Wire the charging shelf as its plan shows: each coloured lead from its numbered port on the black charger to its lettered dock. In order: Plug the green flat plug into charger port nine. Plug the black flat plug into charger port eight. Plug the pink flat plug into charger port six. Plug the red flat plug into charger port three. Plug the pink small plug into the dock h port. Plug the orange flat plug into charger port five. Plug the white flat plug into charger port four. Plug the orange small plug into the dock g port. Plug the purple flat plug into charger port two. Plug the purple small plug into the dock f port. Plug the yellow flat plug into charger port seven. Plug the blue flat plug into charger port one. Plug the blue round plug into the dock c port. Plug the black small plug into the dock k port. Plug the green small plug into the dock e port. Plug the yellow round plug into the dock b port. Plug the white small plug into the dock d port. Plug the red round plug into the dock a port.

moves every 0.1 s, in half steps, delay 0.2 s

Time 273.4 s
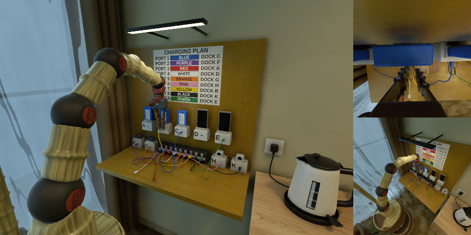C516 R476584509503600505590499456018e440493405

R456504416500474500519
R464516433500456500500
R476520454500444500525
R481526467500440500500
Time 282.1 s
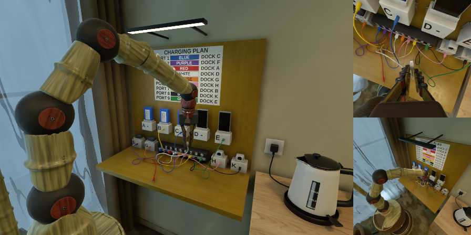C516 R518592460503597523599501484011e449483375

R546496561500524500500
R536498560502510499500
R524498546
R515496531
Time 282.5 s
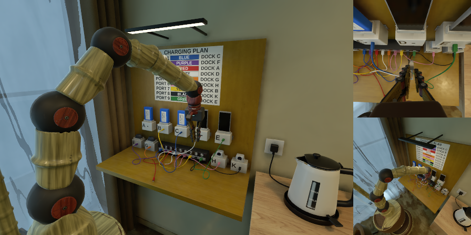C516 R529591471508597521592501460011e457489385

R505496516
R502496506
hold
hold
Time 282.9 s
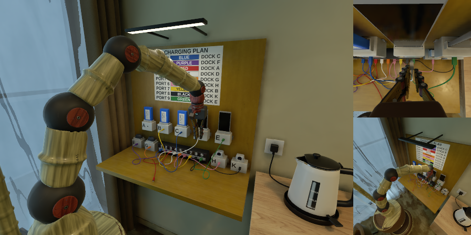C516 R532591477509597521591500460011e459490388

hold
hold
hold
R496498498
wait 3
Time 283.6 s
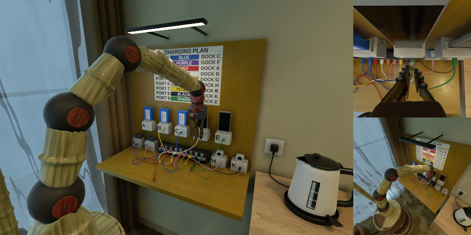C516 R532591478509597522591500460011e459491388

R497496499
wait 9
R501496502499504498500
R504496502497508499500
R502496503497508499500
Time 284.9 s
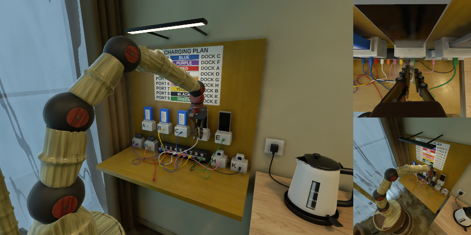C516 R532591478510597521591500459011e459491389

R501496502
hold
hold
R499496498500502500500
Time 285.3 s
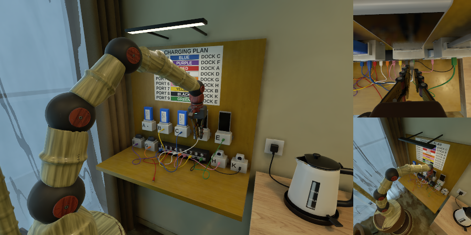C516 R533591479511597520590499456011e459491390

hold
hold
hold
hold
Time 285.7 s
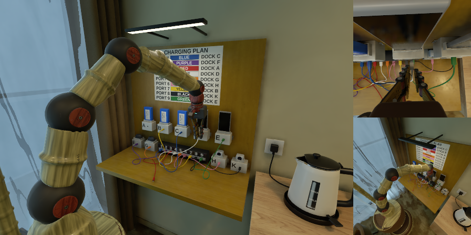C516 R533591479511598519589499455011e459491390

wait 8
R503496505485500510500
R506496510470498517500
R509500514475498513500
R504500510
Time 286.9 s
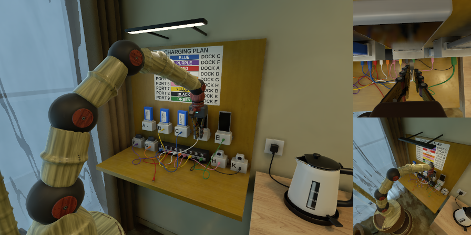C516 R533591480504599509590500455011e464496396

R503496508
R504496510501500497500
R505496511
R506496513
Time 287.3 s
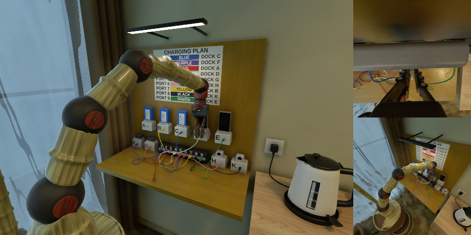C516 R534591481502600503590500456011e467499400

R506496513
R506494510
hold
R505494511
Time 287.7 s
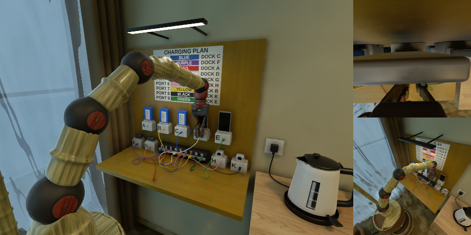C516 R534591482501600503590500456011e467500402

hold
R505496511
R503496505
R499498498
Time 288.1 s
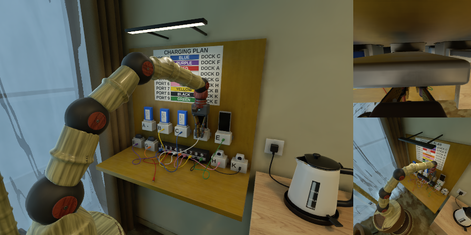C516 R534591482501600502590500456011e468501402

R498498497
hold
R499496498
hold
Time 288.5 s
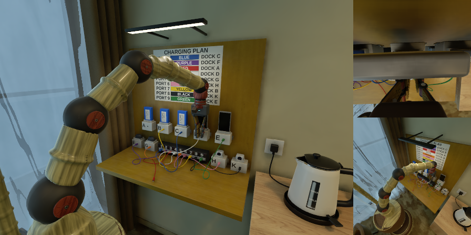C516 R534591482502600504590500456011e467499400

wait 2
R499496498500502500500
R501496502
R503494505500500500500
R504494507
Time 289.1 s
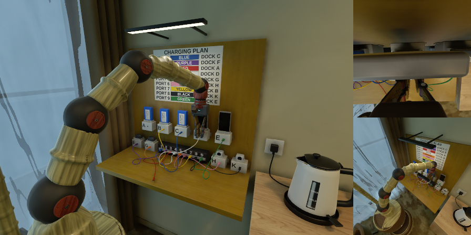C516 R534591482502600504589500455011e467499400

R506494510
R506492510
hold
R506494510
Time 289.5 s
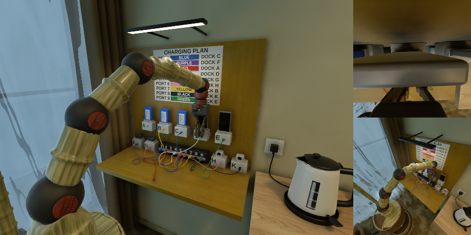C516 R534591482501600502590500456011e468500402

R506496510
R502498503
R499498498
R498498497
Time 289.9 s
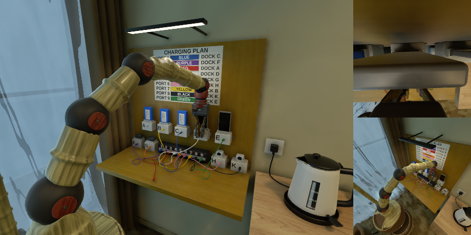C516 R534591482501600502590500456011e468501402

hold
hold
R501496497
R501496497500500500500
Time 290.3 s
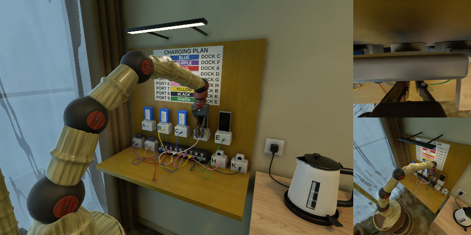C516 R534591482502600504590500456011e467499401

R503498501
R503498505
R505500508499502498500
R506502510
R506504510502500499500
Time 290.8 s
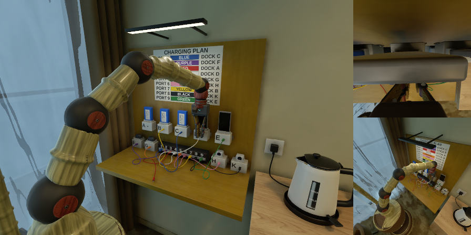C516 R534591482501600503590500456011e467500401

hold
R506500510
R507496512
hold
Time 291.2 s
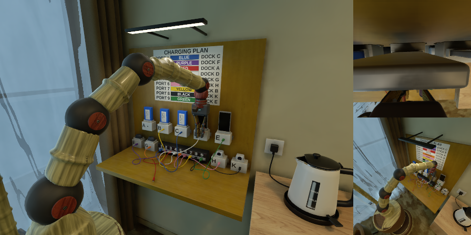C516 R535591482501600502590500456011e468501403

R506496510
R502498503
R501498497
R500498496
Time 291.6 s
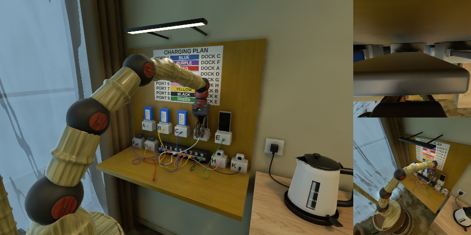C516 R535591482500600501590500456011e468501403

hold
hold
hold
hold
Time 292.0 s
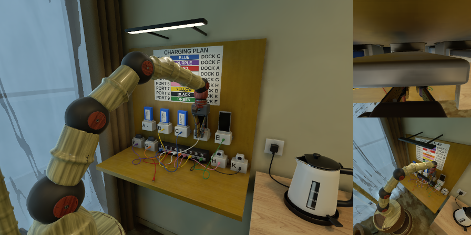C516 R534591482501600503590500456011e467500401

R503496501
R505498504
R507500507
R507502512499502498500
hold
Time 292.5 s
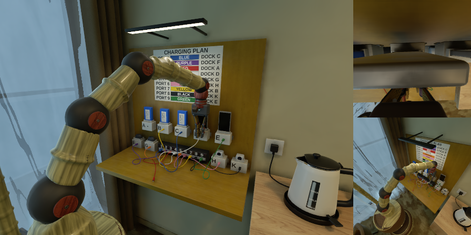C516 R535591482501600502590500456011e468500402

R509504511
R509500511
R509494511
R509492511505500497500
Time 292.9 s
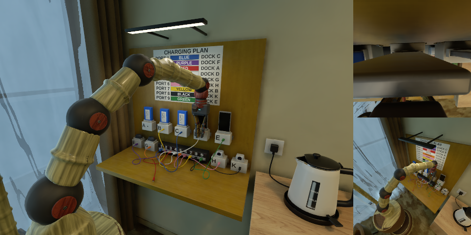C516 R535591482500600500590500456011e469502403

hold
hold
R507496512
hold
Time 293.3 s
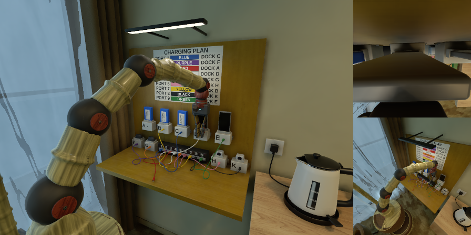C516 R535591482499600499590500456011e469503404

R506496510
R505498504
R501498497
R500498496
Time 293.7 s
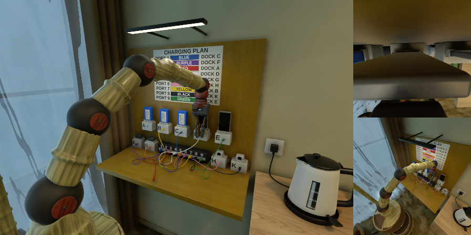C516 R535591482500600500590500456011e469502404

hold
hold
R500496496
R498496494
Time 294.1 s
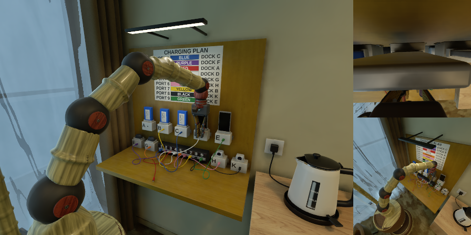C516 R535591482501600502590500456011e468500402

hold
hold
hold
R500496496500502500510
R500496496500502500509
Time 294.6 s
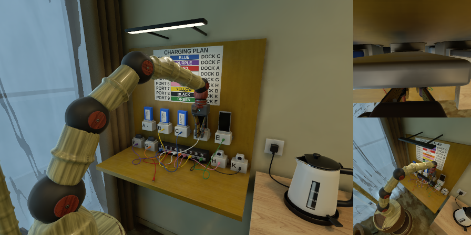C516 R535591482501600502590500456011e467500401

hold
hold
hold
hold
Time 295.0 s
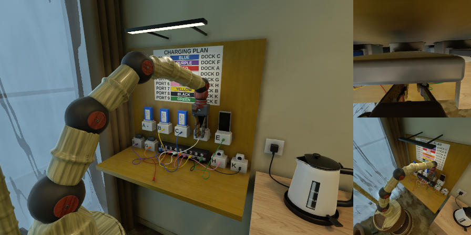C516 R535591481501600502589500455021e467499401

hold
R498496497
R497492495
R496466493
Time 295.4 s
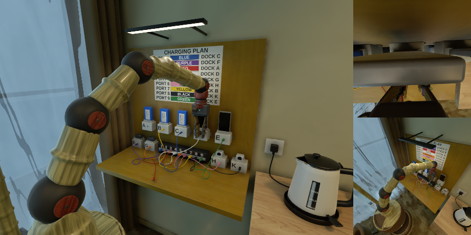C516 R535591481501600502589500455020e467500401

R493442488
R481440462
R465460434500502500508
R449486419500514500500
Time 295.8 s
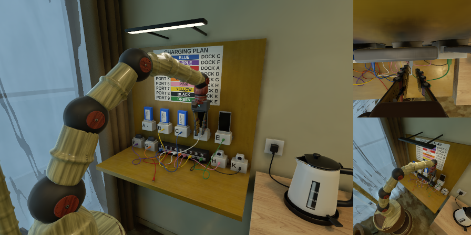C516 R534583479501600502589500455020e466497399

R440506420500530500520
R442522442500546500500
R447528465500558500524
R449532480501562502500
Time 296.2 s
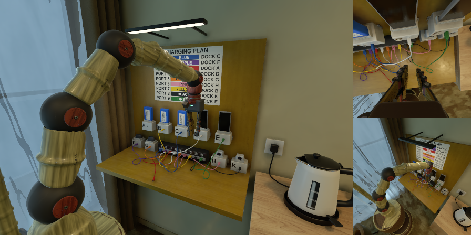C516 R523582463502600503581500442027e455487386

R450530482501562502511
R452528481500562500500
R453526482500564500500
R453528485501564502500
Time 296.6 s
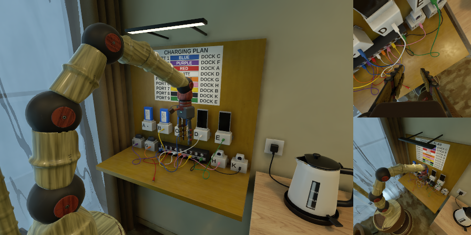C516 R511590458504600502541500409050e447484379

R455530486501562502500
R455530486500562500500
R455530486500562500500
R455528486500562500500
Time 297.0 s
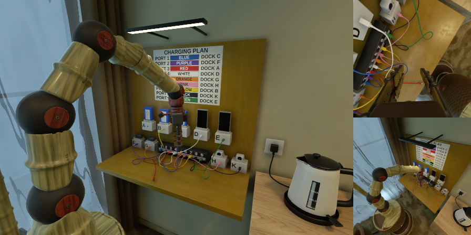C516 R502596455505600500501500400050e444483378

R454530487500562500500
R454530487500562500500
R456530487500564500500
R457528485500564500500
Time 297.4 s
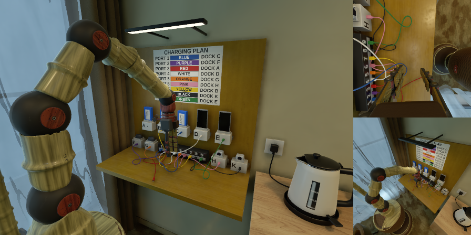C516 R492604453505600497455500411050e441483377

R455530486500562500500
R455528486500562500500
R455530486500562500500
R455530486501562502500
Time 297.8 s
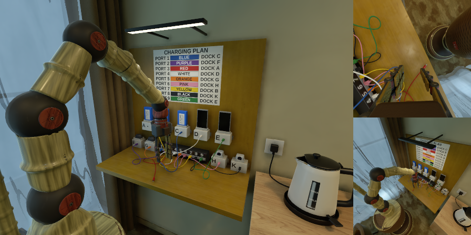C516 R483611450504600494419500441050e438483377

R458532486501560502500
R466538491500552500500
R475546497500540500500
R488544503501524502500e514512536
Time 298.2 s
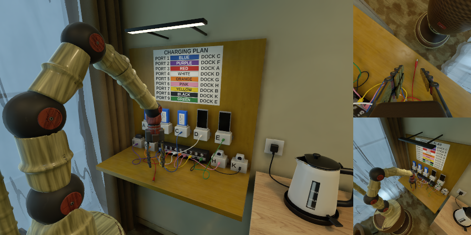C516 R473620448502600493401501487050e437485379

R498536504501510502500
R503518501
R501506497
hold
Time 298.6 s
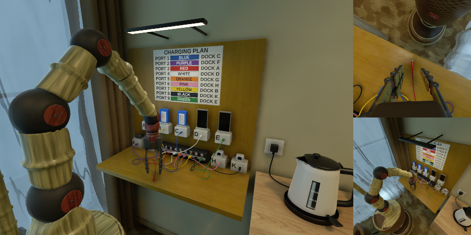C516 R471628449500600492400500498050e439487385

R501496497500500500500
hold
hold
hold
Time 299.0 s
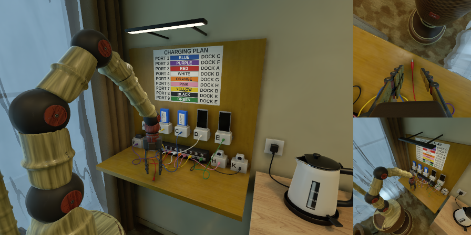C516 R471628449500600492400500498050e439487385

hold
R503496498
hold
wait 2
R500520496500504500470
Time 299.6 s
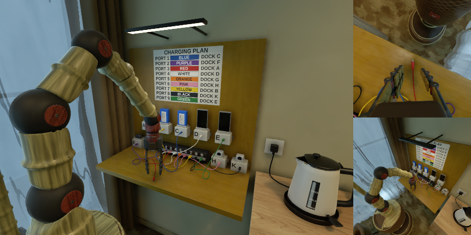C516 R472628449500600492400500498050e439487385

R500542496500508500500
R500544496
R501528497
R501512497
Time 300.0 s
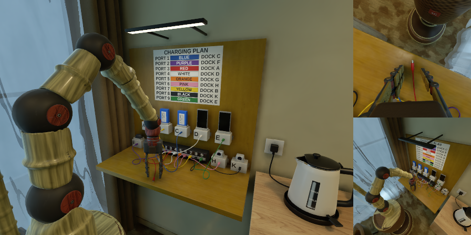C516 R471635448500600492400500502050e441490389

R498508497501500502490
R496508498499500503460
R495508496499500503463
hold
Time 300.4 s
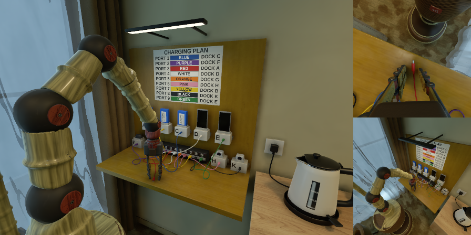C516 R472635449501600493400501502032e441490389

hold
hold
hold
hold
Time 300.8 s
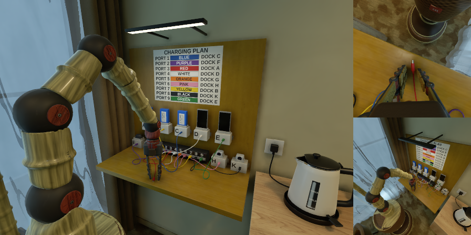C516 R472636449501600494400501503031e441490389

hold
hold
hold
hold
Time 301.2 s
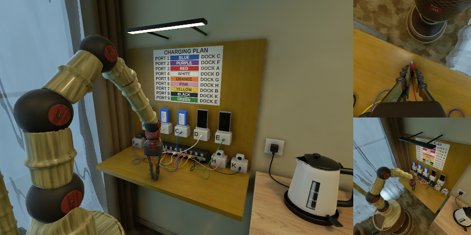C516 R472636449501600494400501503010e441490389

hold
hold
R497474495
R495444496498496501500
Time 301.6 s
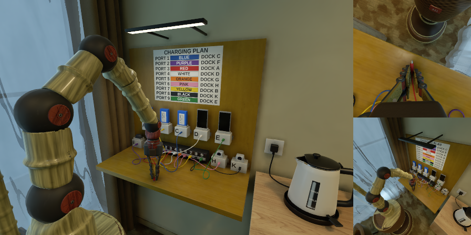C516 R472636449500600493400501503009e441490389

R492422510500482500500
R485426521500466500500
R479444534498452501500
R475462542498442501500
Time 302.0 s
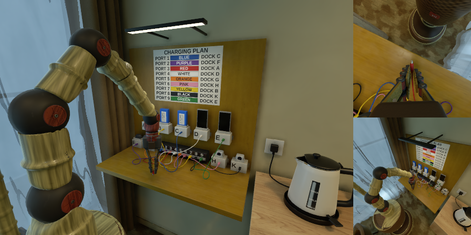C516 R470625450501600493400501493009e438486384

R472472546500438500500
R474472545502438499500
R473472543500438500500
R473470543501438502500
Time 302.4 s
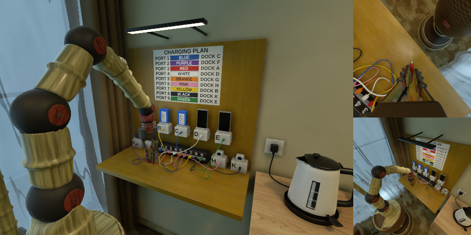C516 R464616461505600494415501447009e434485385

R473472543501438502500
R475472542501438502500
R475472542500438500500
R473470543502438499500
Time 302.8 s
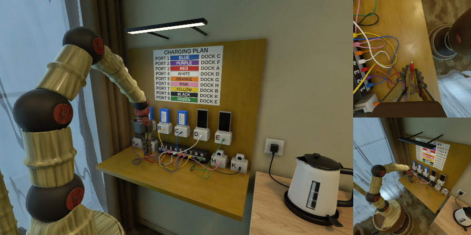C516 R458611471507600496449500414009e432485388

R473470543500436500500
R473470543501436502500
R473470543501438502500
R473472543500438500500
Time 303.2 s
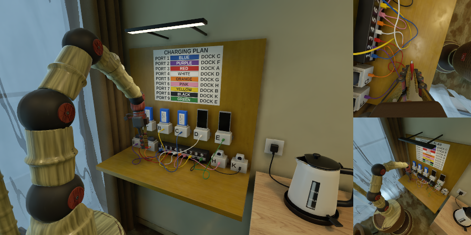C516 R453605479508600499488500401009e430485390

R473472543500438500500
R473472543501438502500
R475470542501438502500
R475470542500438500500
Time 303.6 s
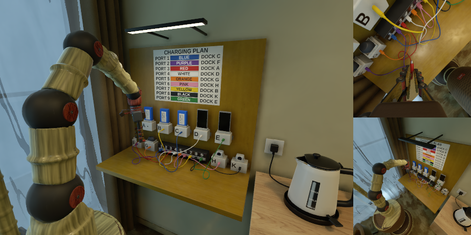C516 R446599491507600503540500408009e428486394

R473470543500438500500
R474472545500438500500
R486476556501444502500
R501480568503454501500
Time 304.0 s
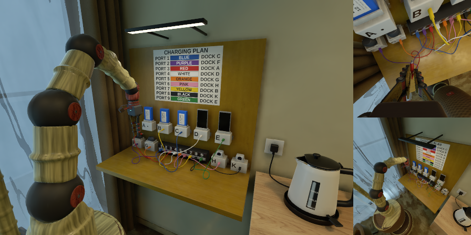C516 R440594501505600505577499436009e427488399

R517490572502472499500
R526496567502488499500
R525498551
R520496535503498501500
